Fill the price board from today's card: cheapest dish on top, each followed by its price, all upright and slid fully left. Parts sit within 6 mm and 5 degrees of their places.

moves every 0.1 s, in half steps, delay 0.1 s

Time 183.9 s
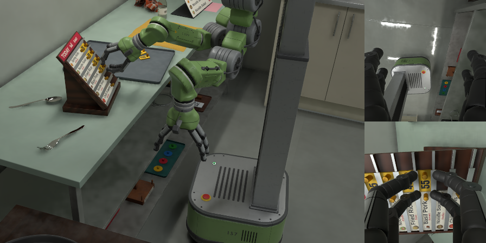C533 R438697646423564509563577491025t518480647i518521647m482518646r482483646e543682687 L510706527500600500404500528126t518574647i518426647m482426647r482574647e544665593

R533504592484514473500m500502500
R528512600484516471500r500499500
R522518603486516471500m500501500
R520520601486516471500
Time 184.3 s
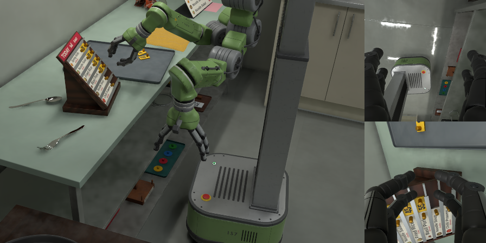C533 R445699665437577507574563477029t518477647i518523646m482522647r482478647e545683696 L510706527500600500404500528126t518574647i518426647m482426647r482574647e544665593

R518522603488518471500
R518522603488518473500
R520520603490518473500
R520520601492518473500
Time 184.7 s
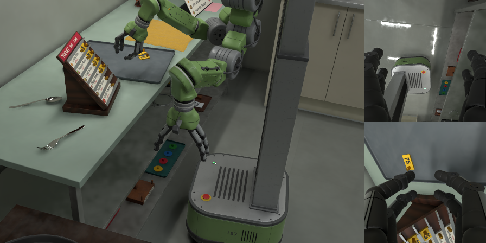C533 R450704687455589505581543461029t518477647i518523646m482522647r482477647e544683704 L510706527500600500404500528126t518574647i518426647m482426647r482574647e544665593

R520518601492518473500
R522518601492518473500
R524516600494518472500
R524514600494520472500
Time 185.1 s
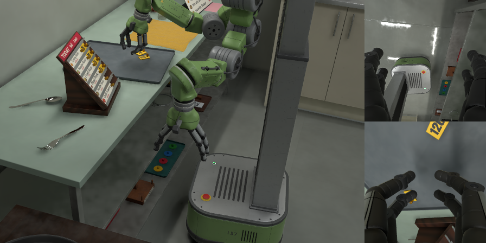C533 R455709709475597503582523448029t518477647i518523646m482522647r482477647e540680711 L510706527500600500404500528126t518574647i518426647m482426647r482574647e544665593

R524514596496520474500
R523514588498516476500
R517510565499512482500
R511506539499508490500
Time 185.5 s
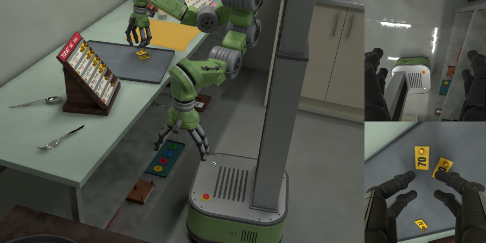C533 R460712730495600501577504436029t518477647i518523646m482522647r482477647e535675719 L510706527500600500404500528126t518574647i518426647m482426647r482574647e544665593

R506500520500504496500
hold
hold
hold
